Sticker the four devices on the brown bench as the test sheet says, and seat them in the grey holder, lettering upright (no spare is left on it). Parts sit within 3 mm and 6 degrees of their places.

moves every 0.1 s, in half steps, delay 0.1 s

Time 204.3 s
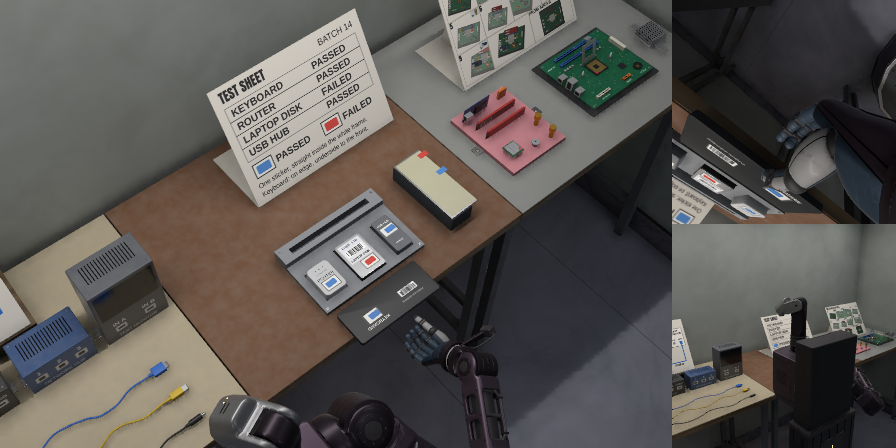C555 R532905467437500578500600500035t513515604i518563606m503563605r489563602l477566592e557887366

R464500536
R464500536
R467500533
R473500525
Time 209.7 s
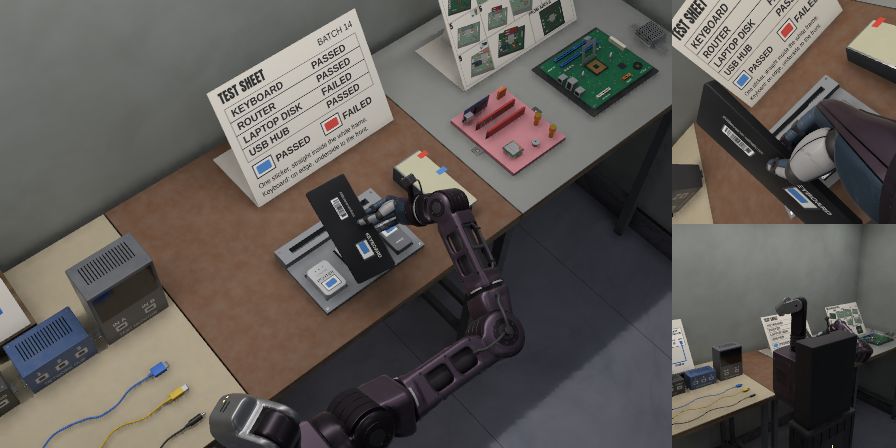C555 R502858505415546474498546589008t512527604i514548606m504548605r489546602l476544592e561848432

R478490521540462470500
R476488522542462470500
R476488522541464468500
R476488522541464468500
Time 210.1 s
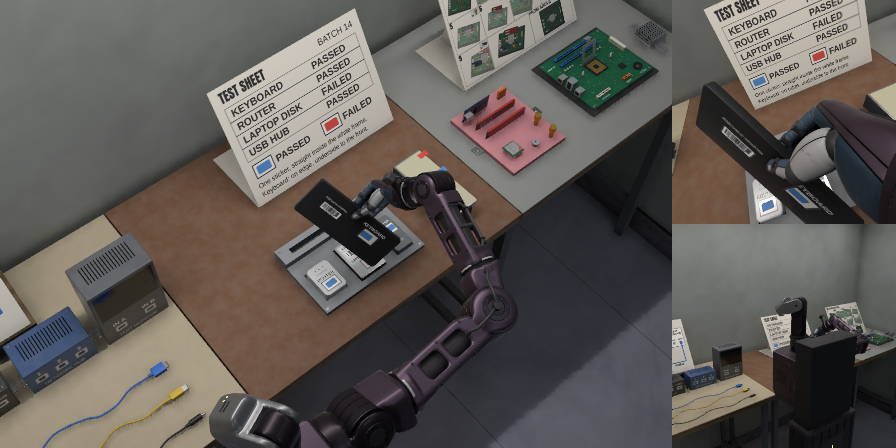C555 R499857509432567470484526595008t512527604i514548606m504548605r489546602l476544592e557838438

R475490520539464467500
R475490520538464465500
R475492520538466463500i502483493
R475498520538466463500
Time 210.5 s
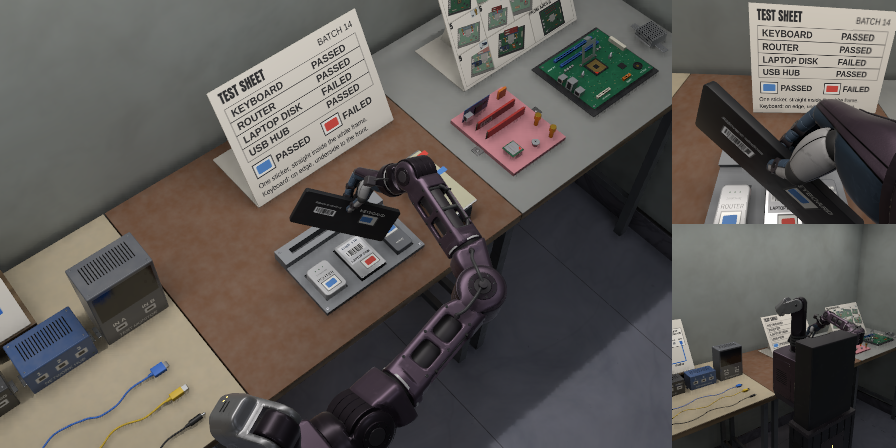C555 R496857513456587476465508593008t512527604i514548606m504548605r489546602l476544592e552828442

R473508520538466463500r500499500l501499499
R473522520537466461500
R471536521534468460500e469486520
R466550529532470460500
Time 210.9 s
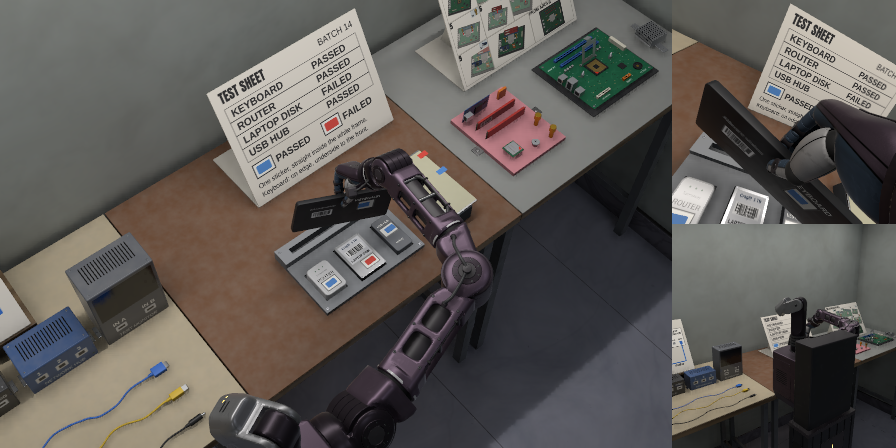C555 R492861518484598491446499584008t512527604i513548605m504548605r489546602l476543591e546822446

R460556536528474466500
R461550538520484478500
R467536533509494490500
R482516520t501521492l499500500
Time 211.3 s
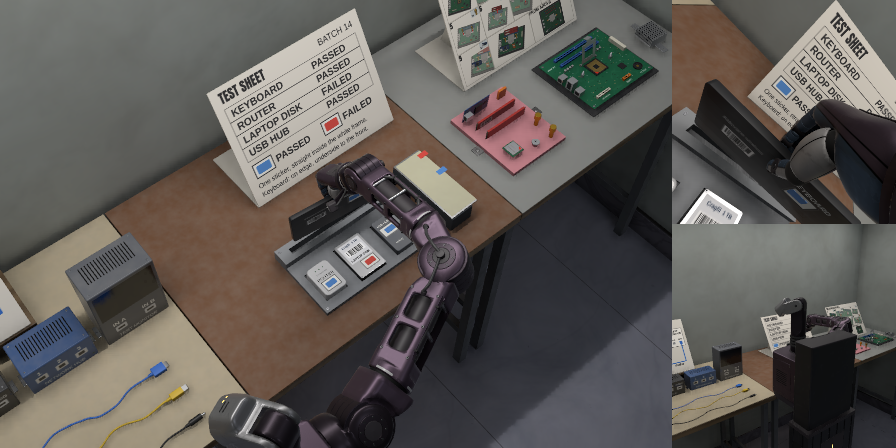C555 R485871526501600503436498577008t512527604i514548605m504548605r489546602l476544591e536820451

R492504507
hold
hold
Ri503484493l502499500
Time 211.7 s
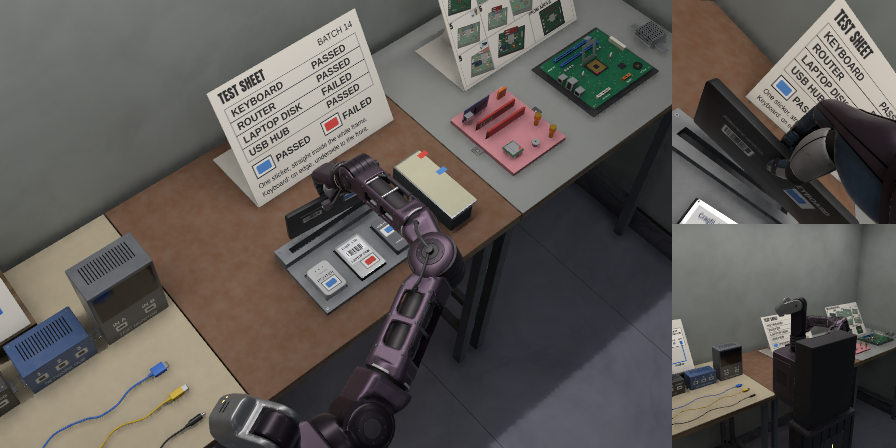C555 R484872527501600503436498577008t512527604i514548606m504548605r489546602l475544591e535820452

hold
R501496496
R504494494i500486494l500499500
hold
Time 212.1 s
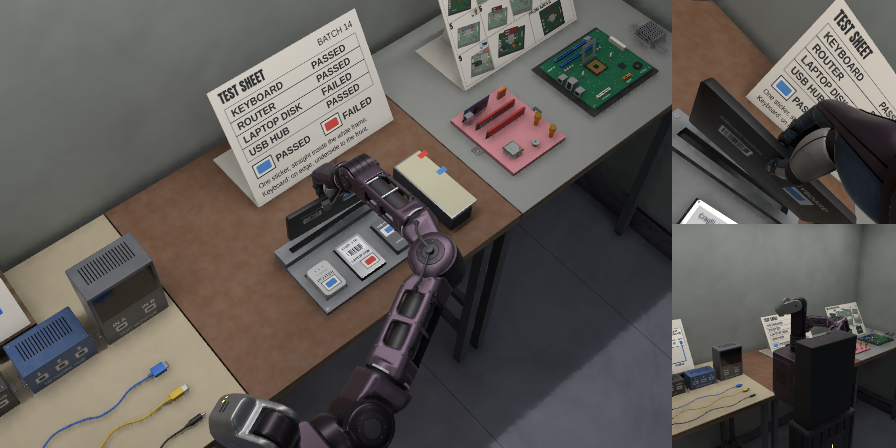C555 R485872527501600503436498577009t513526605i517548606m504548605r489546602l476544592e535820452

R502494495
hold
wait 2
R497514499499494498500m499497499l499500500
R496530499497488499500
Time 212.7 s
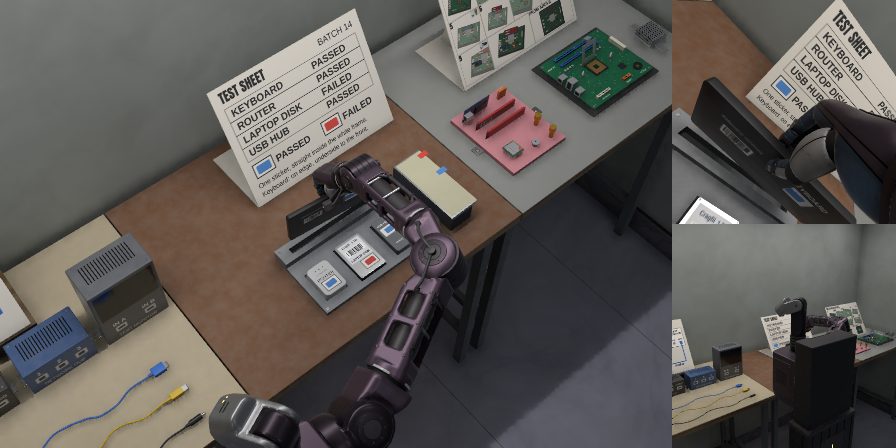C555 R485871526501600504436498577009t513527605i516548606m504548605r489546602l476544592e535821452

R494540500497484499500
R494534500497486499500e484510510
R496520499e486504509
R497506499500496500500e491500505
